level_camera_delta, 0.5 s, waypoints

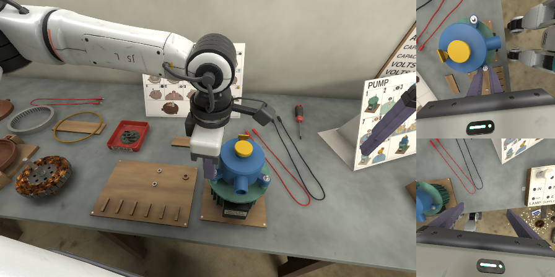R 374 281 205, 0 100 0, 93 0 -37, 128. L 6 378 243, 0 100 0, -19 0 -98, 18. Base. Head 15 48. Camera 560, 0 74 67, 100 0 0

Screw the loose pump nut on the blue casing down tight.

L502500492500373500500 B500500500 E501500
